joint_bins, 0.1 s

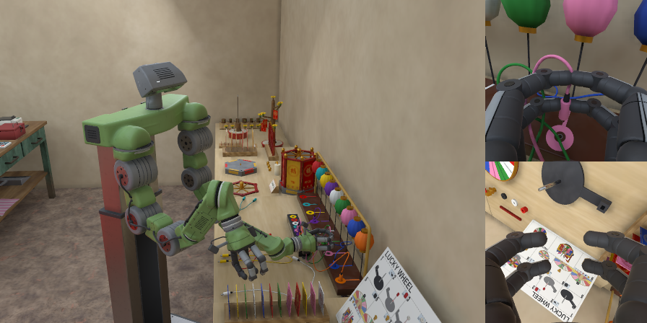R joints 17 9 63 71 122 145 -36, 598 -357 295, 50 -15 -85, -65 59 -48, 37, tips 19 -27 130, 18 26 131, -18 27 130, -18 -26 130. L joints -12 0 32 50 64 66 -1, 668 284 105, 73 69 2, 68 -72 10, 0, tips 19 10 129, 18 0 129, -18 -11 130, -18 10 129. Torso joints 649. Base. Camera 1005 -1302 1019, -40 85 -34, 91 42 0

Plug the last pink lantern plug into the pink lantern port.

128 128 128 128 128 128 128 76 128 128 128 128 128 128 128 128 128 128 128 128 128 132 124 124 125 128 130 0 128 128 128 128 128 128 128 128 128 128 128 128 128 128 128 128
